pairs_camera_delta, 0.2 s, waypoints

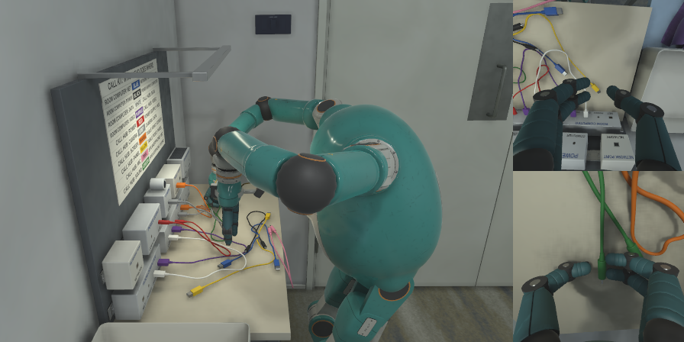R -129 134 1478, 2 91 42, -100 -3 10, 18, tips 0 -18 129, 12 17 130, -12 17 130. L -66 154 949, -3 93 38, -1 38 -93, 23, tips 0 20 145, 12 -20 146, -12 -19 147. Base. Camera 682, -1 -93 -38

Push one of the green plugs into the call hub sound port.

R: position x=+2 y=+3 z=+1 rotation rx=+0.0 ry=+0.0 rz=-0.2 grip=+1 thumb thumb_x=+0 thumb_y=-1 thumb_z=+0 index index_x=+0 index_y=+0 index_z=+1 middle middle_x=+0 middle_y=+0 middle_z=+0 | L: position x=+0 y=-1 z=+0 rotation rx=+0.0 ry=-0.1 rz=-0.3 grip=+1 thumb thumb_x=+0 thumb_y=+0 thumb_z=+0 index index_x=+0 index_y=+0 index_z=+0 middle middle_x=+0 middle_y=+0 middle_z=+0 | base forward=+0 left=+0 turn_left=+0.0
